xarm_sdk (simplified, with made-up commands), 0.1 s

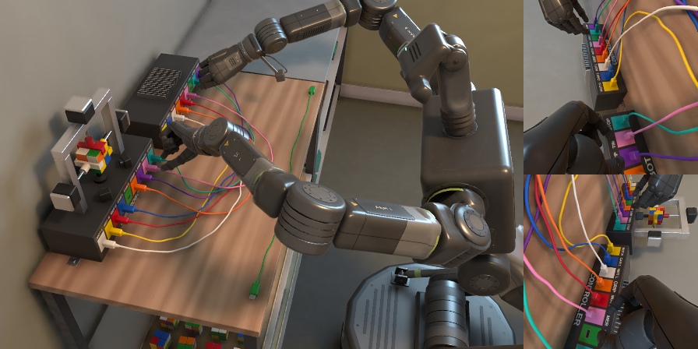R 742 -227 88, 71 -27 -65, 37 93 2, 12, tips 15 28 124, 15 66 125, 6 44 74, -10 40 66, -22 40 59. L 740 97 89, 70 28 -65, -38 93 -1, 12, tips 15 -28 125, 15 -66 125, 6 -44 74, -10 -40 66, -22 -39 59. Base. Camera 315 922 930, 16 -69 -70, -97 -23 0
right.set_servo_cartesian([742.2, -226.6, 88.5, 178.5, 49.4, 157.2])
right.set_gripper_position(107)
right.move_thumb(15.0, 27.8, 124.4)
right.move_index(15.4, 66.1, 125.4)
right.move_middle(6.3, 43.7, 74.5)
right.move_ring(-9.6, 40.4, 66.3)
right.move_little(-21.7, 39.6, 59.2)
left.set_servo_cartesian([739.9, 97.4, 88.9, -179.1, 49.1, -157.2])
left.set_gripper_position(109)
left.move_thumb(15.0, -27.5, 124.6)
left.move_index(15.1, -66.1, 125.1)
left.move_middle(6.3, -43.6, 74.3)
left.move_ring(-9.9, -40.1, 65.6)
left.move_little(-21.6, -38.8, 59.4)
base.move(0.0, 0.0, 0.0)

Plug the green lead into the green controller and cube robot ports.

right.set_servo_cartesian([738.4, -226.8, 90.6, 179.1, 49.6, 150.6])
right.set_gripper_position(101)
right.move_thumb(15.2, 27.9, 124.1)
right.move_index(15.1, 66.0, 125.3)
right.move_middle(6.3, 43.4, 74.2)
right.move_ring(-9.6, 40.3, 65.6)
right.move_little(-21.6, 39.6, 59.2)
left.set_servo_cartesian([736.0, 99.2, 90.6, -179.2, 49.1, -150.1])
left.set_gripper_position(108)
left.move_thumb(14.8, -27.7, 124.6)
left.move_index(14.9, -66.3, 125.1)
left.move_middle(6.2, -43.1, 74.1)
left.move_ring(-9.9, -40.2, 65.7)
left.move_little(-21.1, -39.1, 59.5)
base.move(-0.2, 0.0, 0.0)
